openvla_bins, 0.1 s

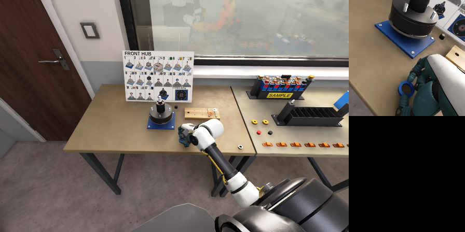R 38 126 779, -29 73 62, -37 -68 63, 16, tips 17 24 106, 17 67 108, 6 43 71, -10 40 64, -21 39 57. Base. Head -27 46. Camera 653, 0 -69 -73

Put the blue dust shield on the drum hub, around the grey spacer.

128 128 128 128 128 128 34 128 128 128 128 128 128 128 128 127 128 128 127 128 128 128 128 128 128 128 128
